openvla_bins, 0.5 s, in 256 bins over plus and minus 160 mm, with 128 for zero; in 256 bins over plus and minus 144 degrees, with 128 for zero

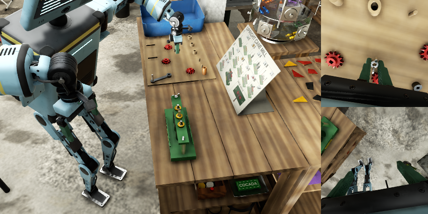R -241 53 839, 4 71 71, -47 64 -61, 110. L 104 -353 1686, 5 70 71, 12 70 -70, 18. Base. Camera 1012, -4 -71 -71

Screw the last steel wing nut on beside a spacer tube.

128 128 128 128 128 128 255 132 174 47 127 122 122 1 128 128 128
